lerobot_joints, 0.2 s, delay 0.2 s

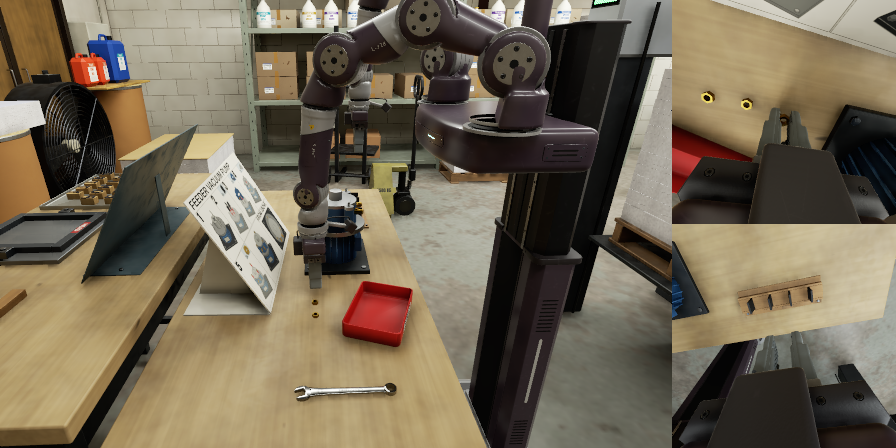R joints 48 21 35 112 0 11 -49, 263 -411 239, 0 0 -100, 1 -100 0, 20. L joints -19 65 36 72 0 8 22, 400 72 30, -2 1 -100, 5 -100 -1, 12. Torso joints 890. Base. Camera 373 892 534, -2 -92 -40, -100 3 -1
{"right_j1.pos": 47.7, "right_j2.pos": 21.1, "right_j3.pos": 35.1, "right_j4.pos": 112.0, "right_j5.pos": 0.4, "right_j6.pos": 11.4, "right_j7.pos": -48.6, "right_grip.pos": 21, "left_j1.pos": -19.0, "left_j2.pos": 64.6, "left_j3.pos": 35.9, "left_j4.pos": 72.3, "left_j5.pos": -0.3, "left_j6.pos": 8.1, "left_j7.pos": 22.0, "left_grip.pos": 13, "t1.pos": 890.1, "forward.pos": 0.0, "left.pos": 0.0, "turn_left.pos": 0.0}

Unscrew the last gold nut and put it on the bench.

{"right_j1.pos": 47.6, "right_j2.pos": 21.2, "right_j3.pos": 35.1, "right_j4.pos": 111.9, "right_j5.pos": 0.2, "right_j6.pos": 11.5, "right_j7.pos": -48.3, "right_grip.pos": 21, "left_j1.pos": -18.9, "left_j2.pos": 69.0, "left_j3.pos": 35.1, "left_j4.pos": 68.7, "left_j5.pos": -0.9, "left_j6.pos": 7.8, "left_j7.pos": 20.0, "left_grip.pos": 0, "t1.pos": 890.0, "forward.pos": 0.1, "left.pos": 0.1, "turn_left.pos": 0.0}
